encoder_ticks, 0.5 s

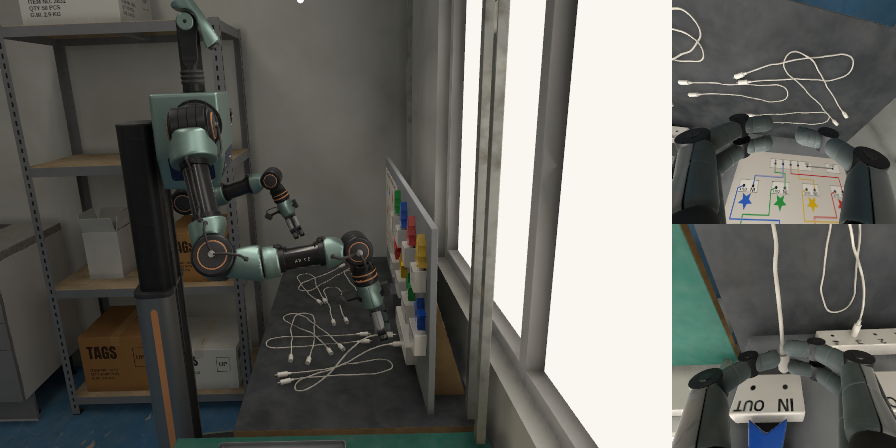R joints 3 29 92 27 -80 -82, 496 -410 157, 27 -4 -96, 12 99 0, 4, tips 0 -12 131, 12 8 130, -12 11 132. L joints -30 13 138 8 -85 -80, 333 262 220, 38 0 -93, 0 100 0, 21, tips 0 20 129, 12 -19 131, -12 -19 131. Torso joints 889. Base. Camera 266 -1456 740, 11 96 -27, 99 -13 -3
2085,2377,3099,2350,1138,1116,4,0,-12,131,12,8,130,-12,11,132,1702,2199,3622,2139,1080,1137,21,0,20,129,12,-19,131,-12,-19,131,889,0,0,2048

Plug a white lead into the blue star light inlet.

2142,2356,3038,2337,1141,1090,0,0,4,119,12,-3,123,-12,-5,123,1701,2198,3623,2138,1080,1136,21,0,20,129,12,-19,131,-12,-19,131,889,0,0,2048
